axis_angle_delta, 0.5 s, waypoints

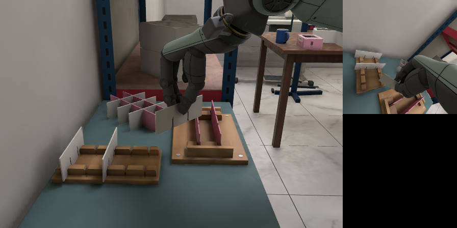R 604 29 938, 10 -7 -99, 74 -66 12, 0, tips 19 48 148, 31 63 150, 8 64 149, -14 51 67. Base. Camera 573 565 1147, 8 -92 -39, -100 -9 0

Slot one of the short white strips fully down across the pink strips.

position: -4.2 -3.2 -0.1; rotation: -0.01 0.00 -1.00 32.7; thumb: 0.2 1.8 -0.7; index: -0.2 -0.9 -0.3; middle: -0.1 -0.8 -0.4; ring: 0.0 0.0 0.0
base: 0.0 0.0 0.0
